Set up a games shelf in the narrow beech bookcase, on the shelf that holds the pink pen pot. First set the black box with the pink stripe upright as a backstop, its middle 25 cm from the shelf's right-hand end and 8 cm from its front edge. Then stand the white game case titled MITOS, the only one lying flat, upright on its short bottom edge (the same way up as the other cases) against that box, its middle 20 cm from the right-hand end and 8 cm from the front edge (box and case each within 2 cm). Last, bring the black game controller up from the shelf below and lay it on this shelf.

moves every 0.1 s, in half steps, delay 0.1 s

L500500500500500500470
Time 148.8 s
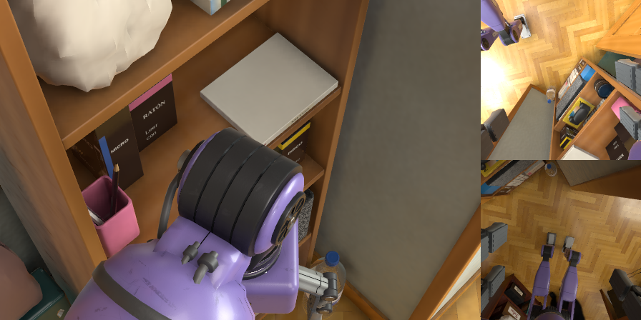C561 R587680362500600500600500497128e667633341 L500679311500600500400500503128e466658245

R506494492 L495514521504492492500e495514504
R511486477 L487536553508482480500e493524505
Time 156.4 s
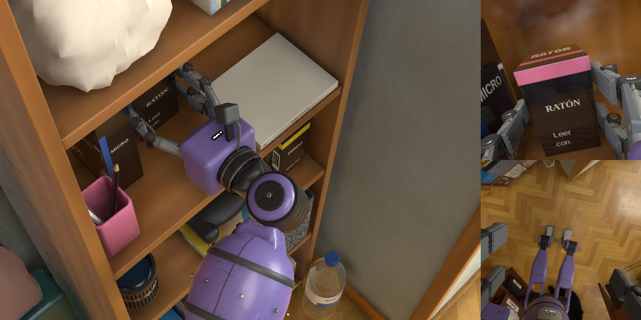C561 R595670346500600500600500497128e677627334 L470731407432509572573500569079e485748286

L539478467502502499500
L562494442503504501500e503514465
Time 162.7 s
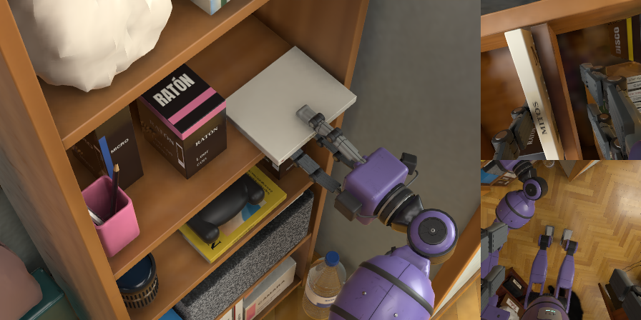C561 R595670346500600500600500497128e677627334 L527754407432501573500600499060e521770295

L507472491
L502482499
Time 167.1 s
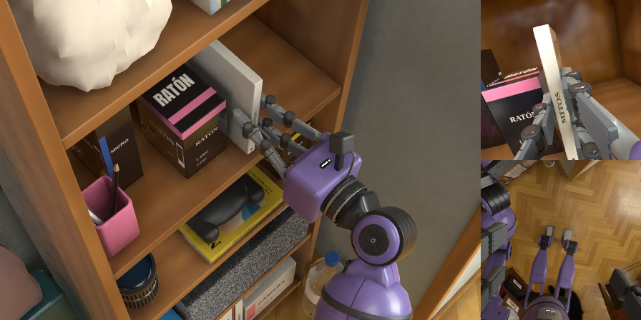C561 R595670346500600500600500497128e677627334 L504728396432500573573503568014e530776283

L490512491
L494508496
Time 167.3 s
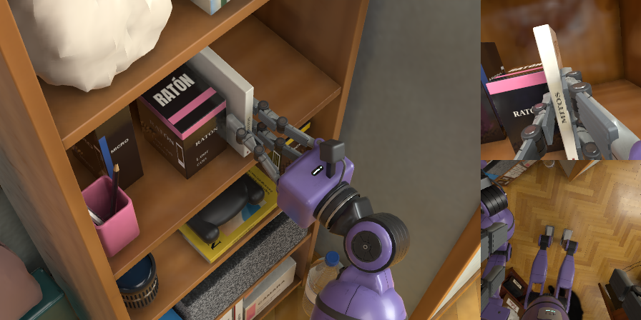C561 R595670346500600500600500497128e677627334 L502729395432500574574500568014e530776281

hold
hold
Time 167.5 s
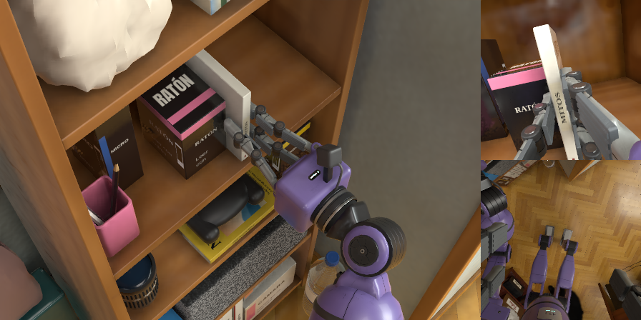C561 R595670346500600500600500497128e677627334 L501730394432499574574500568014e529776279

L500500500
hold
L500500500500500500515
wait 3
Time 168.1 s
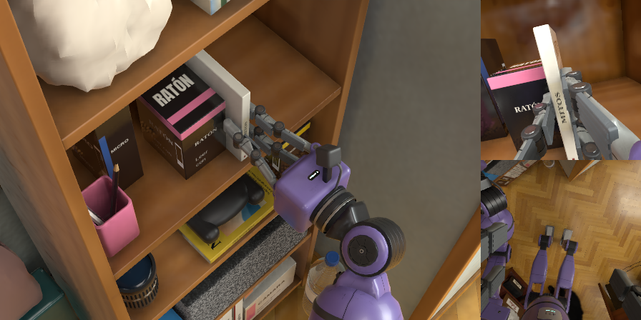C561 R595670346500600500600500497128e677627334 L501730394432500574574500568014e529776279

hold
hold
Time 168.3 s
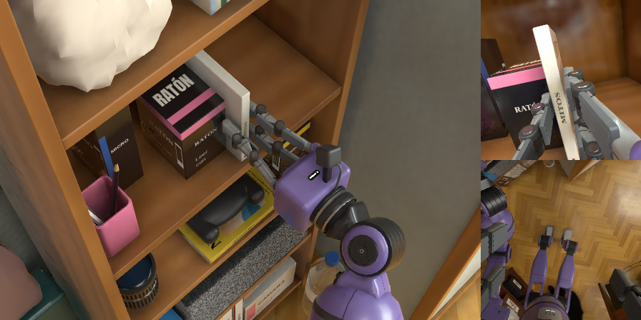C561 R595670346500600500600500497128e677627334 L501730394432500574574500568025e529776279

L504502494499500498500
L527506469501498496500
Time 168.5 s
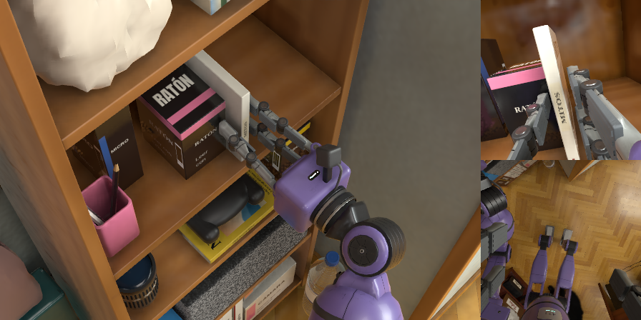C561 R595670346500600500600500497128e677627334 L501730394432499574574500568030e529776279

L549512447503496490500
L541524454508496480500
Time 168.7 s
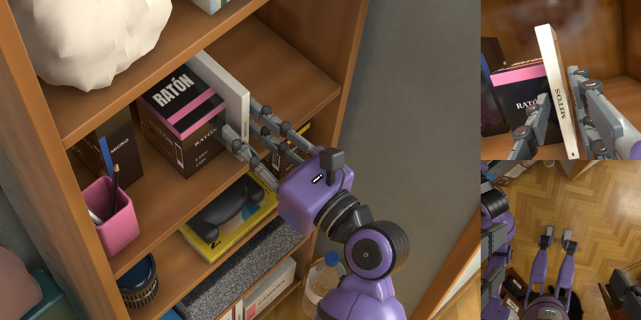C561 R595670346500600500600500497128e677627334 L504731391432501573573499568030e532777277

L523534475513496472500
L512540487512494468500
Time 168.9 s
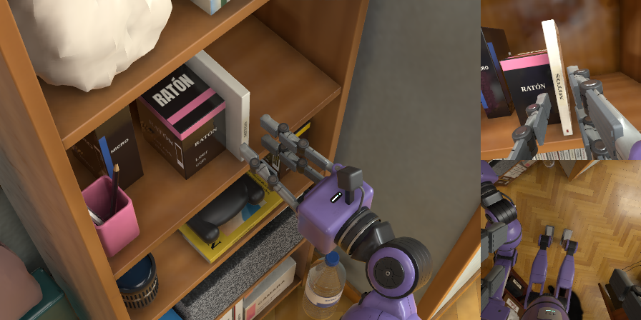C561 R595670346500600500600500497128e677627334 L509733386431503572572492569030e538779273

L512540487512494466500
L514540487513496466500e539502484
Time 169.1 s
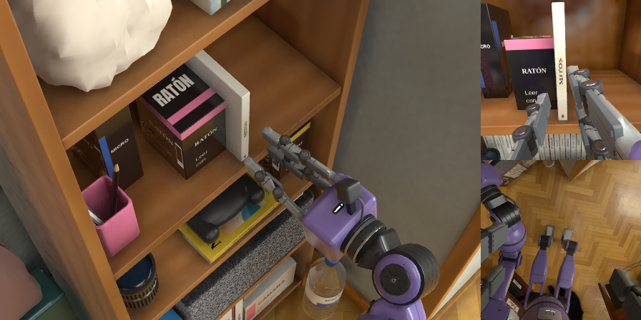C561 R595670346500600500600500497128e677627334 L510738384430508571569480570030e544780271

L512540487512496466500
L511540488512494468500
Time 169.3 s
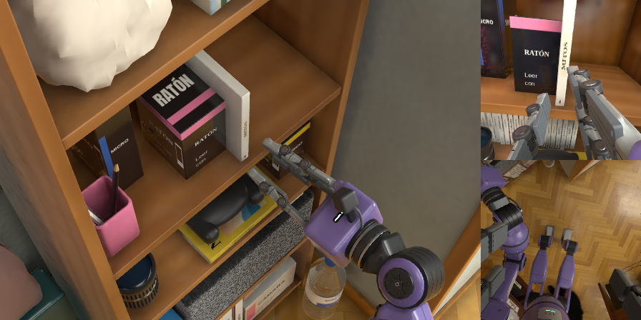C561 R595670346500600500600500497128e677627334 L512742383431514571564467569030e548780269

L511542488512494468500
L509544488510492467500
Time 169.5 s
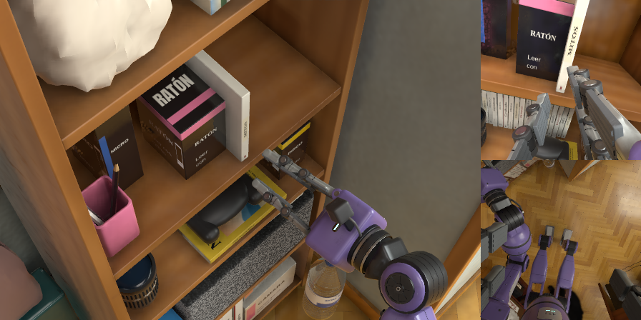C561 R595670346500600500600500497128e677627334 L513747381431519570558456569030e553780267

L507544491509490465540
L504546494507490466540
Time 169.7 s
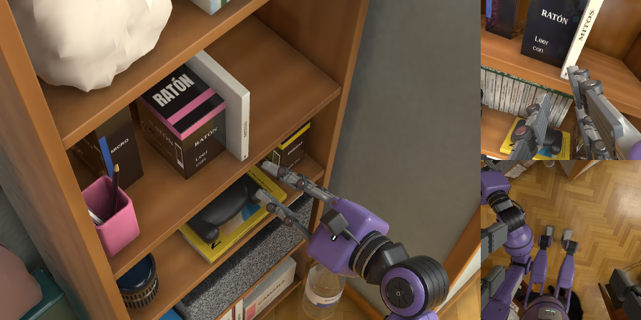C561 R595670346500600500600500497128e677627334 L514751380432525569550446568030e558780265

L502550495506490468540
L499550496504488469540
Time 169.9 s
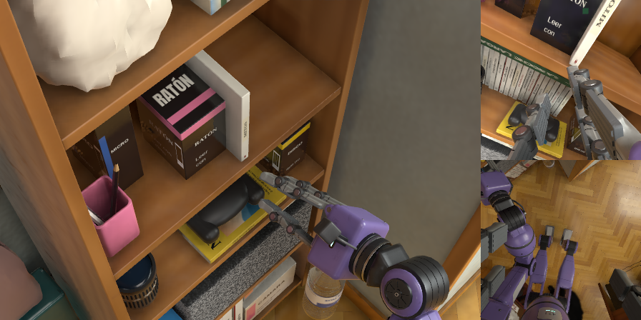C561 R595670346500600500600500497128e677627334 L515757379433532567539438568032e562780265

L499548496503486467540
L499550496503486467526e522496515
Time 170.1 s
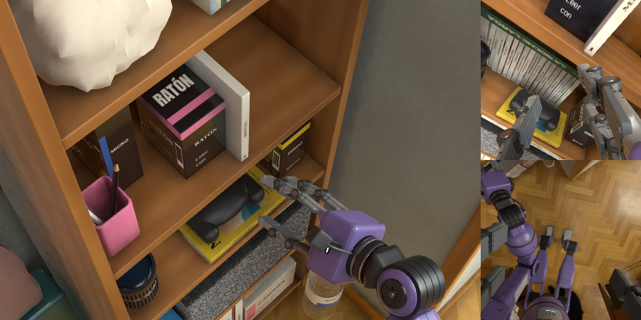C561 R595670346500600500600500497128e677627334 L515762379435539565528433568064e566779265

L497550499501486468500e518496515
L496548501501486468500e520494521
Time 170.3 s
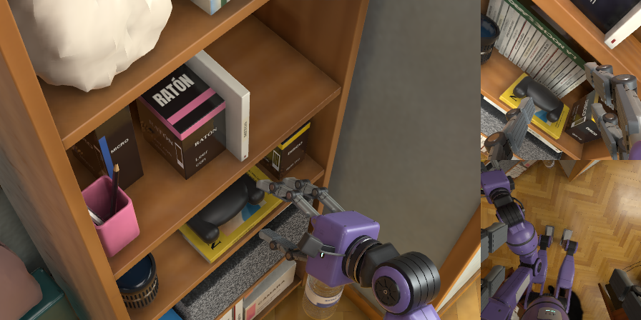C561 R595670346500600500600500497128e677627334 L515768378437546562515429569076e568779267

L496548501501486468500e516494522
L491548505501484468500e512496528
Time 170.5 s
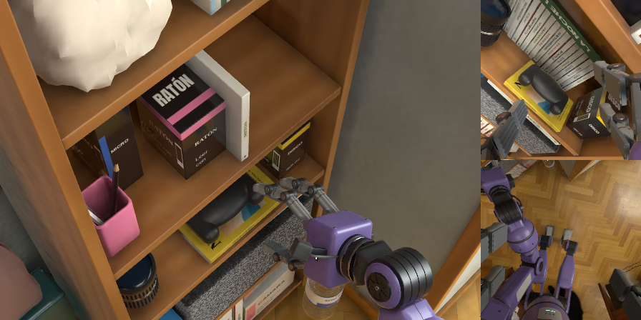C561 R595670346500600500600500497128e677627334 L514773379440553559502427568090e571778269

L487548511501484468538e506496534
L483546517500484468500e498496543
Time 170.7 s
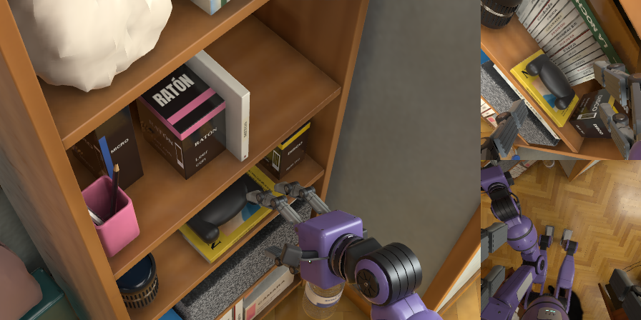C561 R595670346500600500600500497128e677627334 L513779379443560556489427568090e572778272

L478546521498482469500e493496551
L471544527498482469500
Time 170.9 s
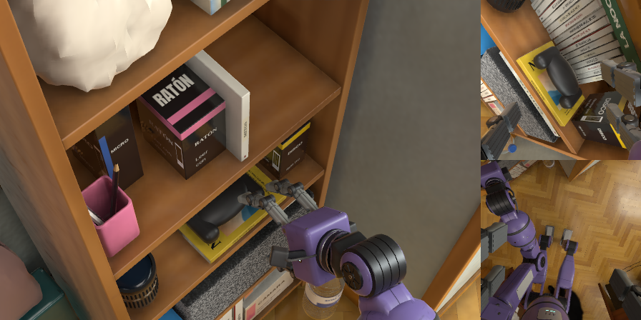C561 R595670346500600500600500497128e677627334 L511784381448567553476429566112e572777277

L467542533496482472500
L464540536495480472500
